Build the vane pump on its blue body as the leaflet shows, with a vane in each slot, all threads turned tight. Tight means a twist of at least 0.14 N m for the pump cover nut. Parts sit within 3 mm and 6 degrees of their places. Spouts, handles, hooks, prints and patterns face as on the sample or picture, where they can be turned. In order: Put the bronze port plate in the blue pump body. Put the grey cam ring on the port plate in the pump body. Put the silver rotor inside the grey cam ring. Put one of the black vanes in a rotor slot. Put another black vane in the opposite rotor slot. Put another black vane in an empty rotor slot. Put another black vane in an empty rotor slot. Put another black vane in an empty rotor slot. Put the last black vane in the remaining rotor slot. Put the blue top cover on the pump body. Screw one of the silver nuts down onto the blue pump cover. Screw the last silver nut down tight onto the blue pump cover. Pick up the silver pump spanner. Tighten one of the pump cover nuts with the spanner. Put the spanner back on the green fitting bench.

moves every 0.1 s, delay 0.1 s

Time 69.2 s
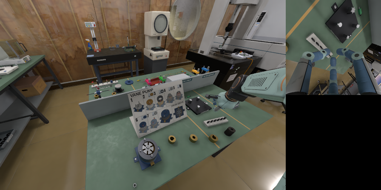C538 R617608355521588542571456555020t500482647i516509647m485509646e562519260

B510494513
B506496508
hold
hold
hold
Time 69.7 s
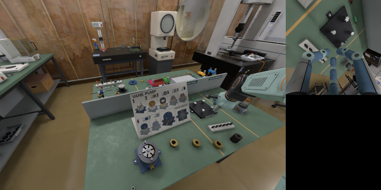C538 R617608355521588542571456555020t500482647i516509647m485509646e561519259

hold
hold
R500502499498497499500
R500504496495494499500
R500508493492488498500
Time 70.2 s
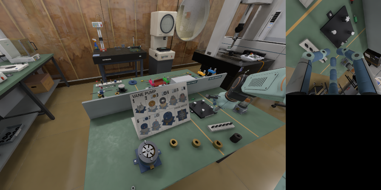C538 R617608354521589541569457558020t500482647i516509647m485509646e562519260

R499512491488482497500
R499514489486479497500
R499515488485477497500
R499516487485476498500
R500516488486475500500
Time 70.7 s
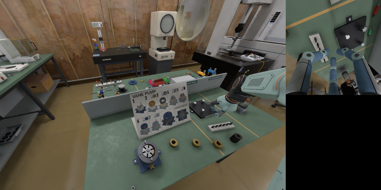C538 R616615348513596525540472587020t500482647i516509647m485509646e565521265

R500516488487475501500
R499516489487475502500
R499516490488476502500
R500514491490479503500
R500510493493485503500
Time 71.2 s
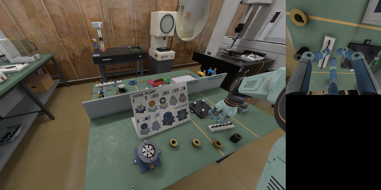C538 R616624341503600505496495600020t500482647i516509647m485509646e570526272

R500506497495491502500
R499503499
R499501500500499500500
R500500500
R500500500500500500500
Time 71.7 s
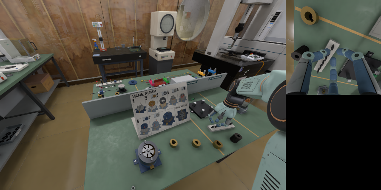C538 R615627340500600500484500599020t500482647i516509647m485509646e571527273

R500501500
R500505500
R500509500
R500513500500499500500
R500515500
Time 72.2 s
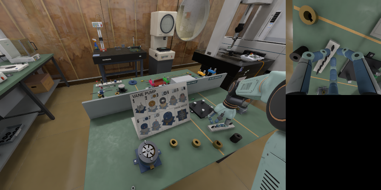C538 R615629340500600499483501599020t500482647i516509647m485509646e572528275

R500513500
R500510500
hold
hold
hold
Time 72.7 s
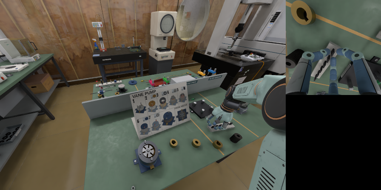C538 R615635340500600499483501599020t500482647i516509647m485509646e573529276

Rt500506500i495497500m504498500
hold
Rt500506500i495497500m504498500
Rt500506500i495497500m504498500
Rt500506500i495497500m504498500
Rt500502499i498499499m502499499
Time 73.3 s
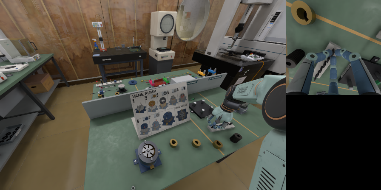C538 R615635340500600499483501599008t500489648i510506648m489507647e573529276

R500501500t500505496i493495495m507496496
Rt500509494i488492492m511493493
Rt500512493i486491490m513492491
Ri489492493
Rt500508496i497494498m507494496
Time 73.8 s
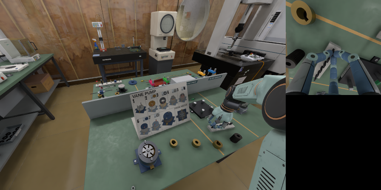C538 R615635340500600499483501599002t500490646i505505645m491506645e573529276

Ri498494498
Ri498494498
hold
hold
R500494500t500509495i499493497m506493495
R499488499
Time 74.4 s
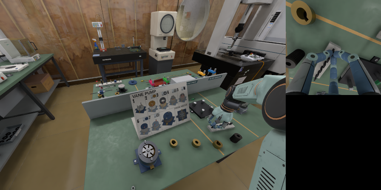C538 R615635340500600499483501599003t500490647i505505645m491506646e573529276

R494479498504500498500
R487473496508500497500
R473469490513499495500
R461469486517498494500t500510495i499494499
R450475483518498495500
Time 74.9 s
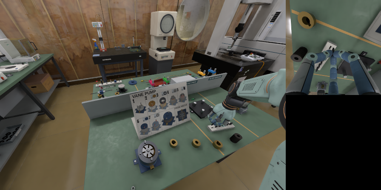C538 R607621337506599515481487597003t500489647i506505645m491505645e560518258

R445483482516498496500t499511494i499493498m506493496
R444489481512497498500
R443492480508497501500t499513494i498492497m507492495
R443494479505497503500t499513493i497491496m508491494
R443495478502497504500t499513493i496491496m509490493
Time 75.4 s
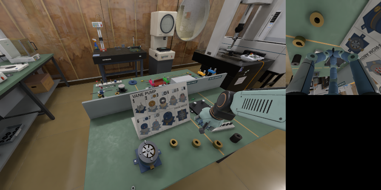C538 R576613328510592539476464590003t500489647i506504645m491505645e549512228

R443496478499496505500t499513493i497491496
R443496479496496505500t499513493
R443496479493497505500t499513493i497491497m508491494
R442497479490497504500
R443498480487497502500
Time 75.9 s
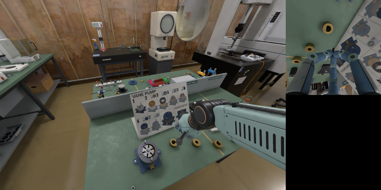C538 R544610316501594535473467590003t500489647i506504645m491505645e557512217

R444499481484497501500
R450501483484498500500
R457503485485498499500t499513493i498491497m508490494
R466505489486498499500
R471506491488499499500
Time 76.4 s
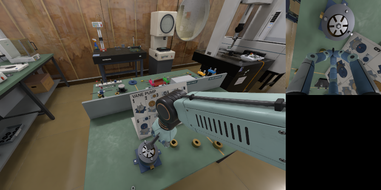C538 R518611306501600510469491595003t500489647i506504645m491505645e558512233

R479506493491499500500
R486504495494499500500t499510495i501495499m504493497
R493502498497500500500t499510495
Rt499510495
Rt499511494m505493496
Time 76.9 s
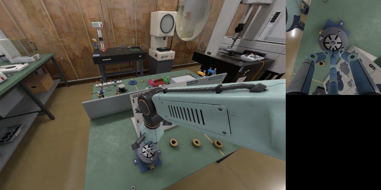C538 R509613303502600498469503595003t500489647i506504645m491505646e555513240

hold
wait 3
R501500501
hold
hold
hold
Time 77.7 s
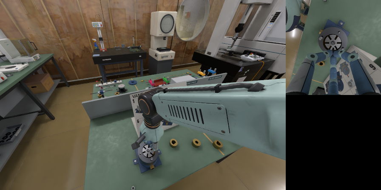C538 R509613303501600498469503595003t500489647i507504645m491505646e554513240

R503503499500502500500
R506507499500505501500
R507509498500507502500
R506509498501506501500
R504507499501504500500
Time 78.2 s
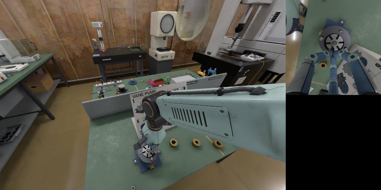C538 R512617302500600498477502597003t500489647i507504645m491505646e555513239

R501504500
R500502500
R500501500
hold
hold
R500504500
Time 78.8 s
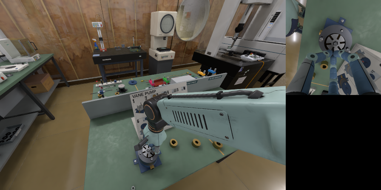C538 R512618302500600499478501598003t500489647i507504645m491505646e555513239

R500507500
R500508500
R500508500
hold
hold
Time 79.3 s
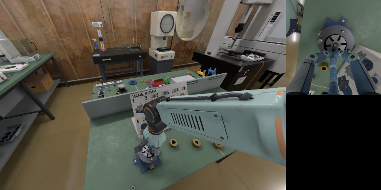C538 R512622302500600498478501598003t500489647i507504645m491505646e554513241

hold
Rt500506497i500497499m502496498
Rt500499500i499500500m500499500
Rt500498500i502501500m498501500
Rt500496500i504502500m496502500
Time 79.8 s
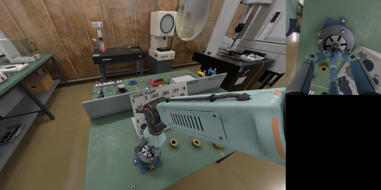C538 R512622302500600499478501598005t500487647i506505645m491505646e554513240

Ri505502500m496502500
Ri504502500
Rt500499500i504502501
Ri503501501
hold
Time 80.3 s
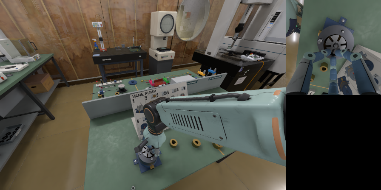C538 R512622302500600499478501598015t500484647i513508646m486508646e554513240

Ri502500501
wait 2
R499499501502499501500m499501501
R497498502504497502500
R495497502508496502500
R493496503511495502500
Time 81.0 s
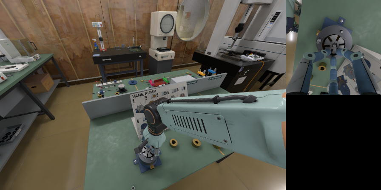C538 R511621303498600505475494597016t500484647i514508647m486508647e555513238

R494496502510495502500
R496498501506497501500
R498499501503499501500
hold
R500500500500500500500
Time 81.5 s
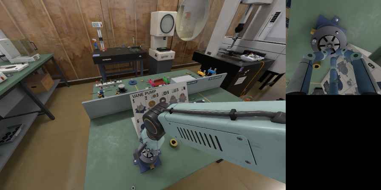C538 R509620304495599516470484594017t500484647i514508647m486508647e558512235

hold
hold
R500502500
R500504500
R501506500
R501505500
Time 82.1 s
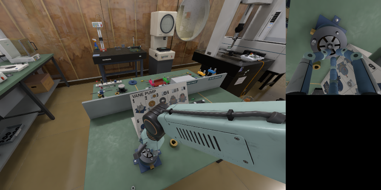C538 R509621304495599515470484594016t500484647i514508647m486508647e557512236

R500503500t500499500
hold
Rt500497501
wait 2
Rt500496502
hold
R501502501
Rt500496502
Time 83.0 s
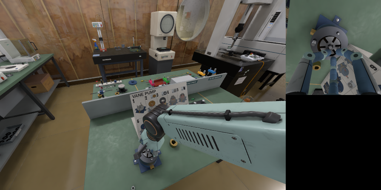C538 R509621304495599515470484594016t500485646i514508647m486508647e557512236

R501502501t500495502
R502502501
R502502501
R502502501t500495502
R502500501
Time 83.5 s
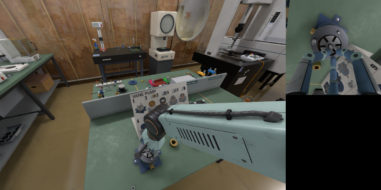C538 R510621305495599515470484594016t500484646i514508647m486508647e557512236

R501497500
R500494500t500496502
R500493500t500500501
R500495500t500503499
hold
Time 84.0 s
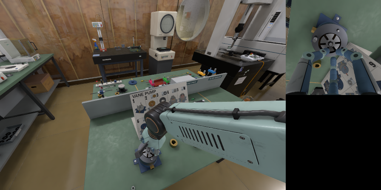C538 R510619305495599515470484594019t500481648i514508647m486508647e558512234

hold
Rt500501499
R500499500t500499500i502501500m499501500
R501495500t500499500
R505490501502500500500i501501500
R516489505505500500500
R529491509508500500500
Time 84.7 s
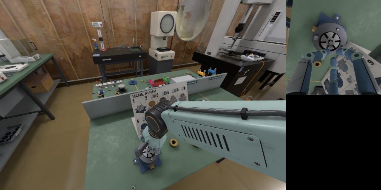C538 R512616305495598518470482594020t500482647i515509647m485509647e560512230

R542495514510501500500
R553499518512502500500
R558502519511503498500
R560504520509503496500
R560505522507502495500
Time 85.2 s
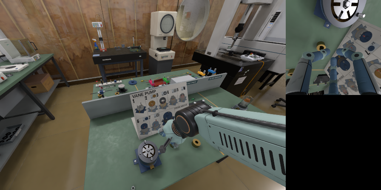C538 R538615314496593535472465589020t500482647i515509647m485509647e556512218

R561505522505502495500
R562506522503503494500
R562506521501503494500
R562506522498503495500
R561506522495503496500
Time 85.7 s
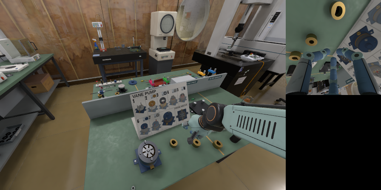C538 R572617326505591540473462589020t500482647i515509647m485509647e549512232

R561506522492502498500
R561506521489502499500
R561508521485502501500
R559511521482502504500
R552513519483502504500
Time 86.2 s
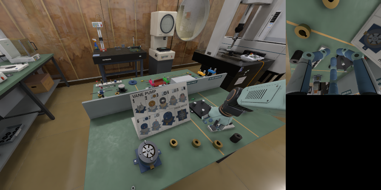C538 R605621336506598520476482595020t500482647i515509647m485509647e563520261

R541513514485501504500
R526510509490501503500
R515507505495501501500
R507504502498500500500
hold
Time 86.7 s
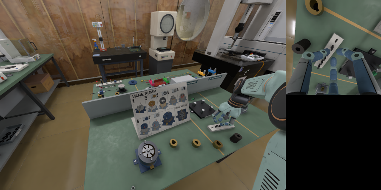C538 R622627341500600500478500598020t500482647i515509647m485509647e575530275

hold
hold
R499505501
R499510501
R500513501
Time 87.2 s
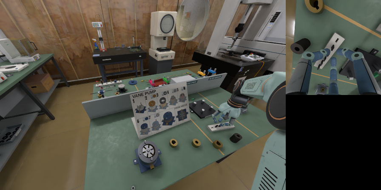C538 R622629341500600500478500598020t500482647i515509647m485509647e575530276

R500514500
R500513500
R500509500
R500505500
hold
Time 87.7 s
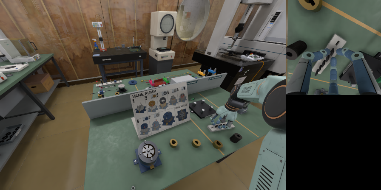C538 R622635341500600500478500598020t500482647i515509647m485509647e576532278

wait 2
Rt500506500i495497500m505497500
hold
Rt500506500i495497500m505497500
Rt500506500i495497500m505496500
Rt500506500i495497500m505497500
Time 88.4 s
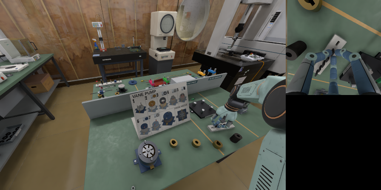C538 R622635341500600500478500598008t500488647i511506647m490506647e576532278

Rt500503498i497498498m503498498
R500501500t500506495i492495494m508495494
Rt500510494i487492491m513492491
Rt500512493i487491491m513492491
Rt500510495i490492494m506494496
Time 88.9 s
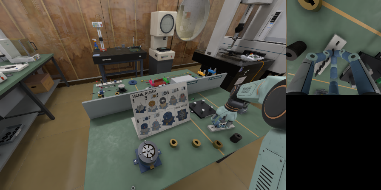C538 R622635341500600500478500598002t500489646i508506646m495505645e576532278

Rt500509496i493493496m503495498
Ri493493495
hold
R500497500m503494497
R500491500
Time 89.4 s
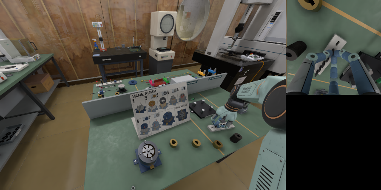C538 R622634341500600500478500598003t500489647i508505646m494505645e576532278

R496483499502500499500
R489476497505500497500
R478470494510499496500
R466467490516499495500t500510495i494492495m502494498
R454470487519499494500
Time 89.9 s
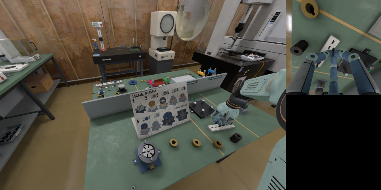C538 R613621339506599515477487596003t500489647i508505646m494505645e565521264

R445480485518499495500
R441488484514498498500
R442493483510498500500t500511494i493491495
R442495481507498502500t500512494i492490494m503493497
R441495479504497504500t500513493i491490493m504492496
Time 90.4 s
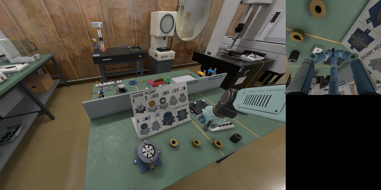C538 R582613331510591539473464589003t500489647i508505646m494505645e549512235

R442494477502497505500i490489492m505491495
R443494477500497505500m505492496
R442494478498497505500m504492496
R442495478496497506500i491489493
R443495477493498505500
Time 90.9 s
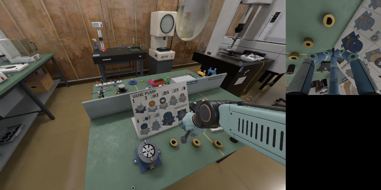C538 R549610319501592540472462588002t500489647i508505646m494504645e554512216

R443495478491498504500
R442497479489498503500
R441499479486498501500t501513493m503492497
R445502480484498500500
R451505482483498499500
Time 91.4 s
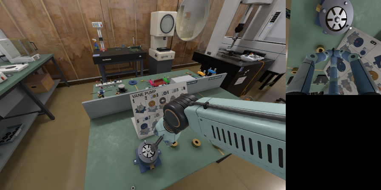C538 R518609307497598520470480593002t500489647i508505646m494504645e562512226

R459507486485498498500
R467508489487499497500
R475508491489500498500t501513492m502492497
R483506494493499499500t501512493i493490494m500493498
R490504497496499500500t501510495i495492496m500495499
